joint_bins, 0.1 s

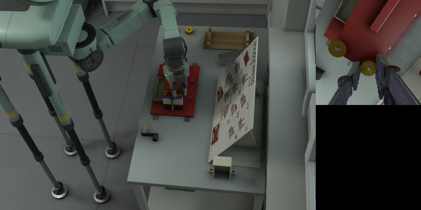R joints -50 96 71 123 74 103 161, 601 -77 131, 0 0 -100, 83 56 0, 24. Torso joints 619. Base. Camera 840 -1179 1560, -17 57 -80, 98 15 -11

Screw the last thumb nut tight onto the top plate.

128 128 128 128 128 128 128 84 128 128 128 128
